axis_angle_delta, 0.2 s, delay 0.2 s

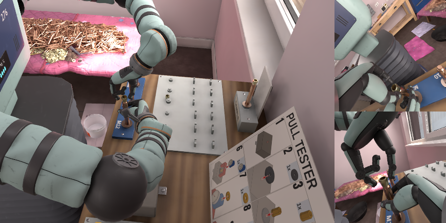R 322 63 80, -76 46 -46, 52 85 0, 3, tips 13 28 105, 13 51 105, 5 37 62. L 328 58 135, 0 0 -100, 99 10 0, 13, tips 13 -22 104, 13 -57 105, 5 -37 62. Base. Camera 387 -512 668, 8 68 -72, 100 -8 4

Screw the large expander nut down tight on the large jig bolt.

right position: 0.0 0.0 0.0; gripper: 0.4; thumb: 0.0 -0.1 0.0; index: 0.0 0.1 0.0; middle: 0.0 0.0 0.0
left position: 0.0 0.0 -0.1; rotation: 0.00 0.00 1.00 46.3; gripper: 1.2; thumb: 0.0 0.0 0.0; index: 0.0 0.1 0.0; middle: 0.0 0.0 0.0
base: 0.0 0.0 0.0
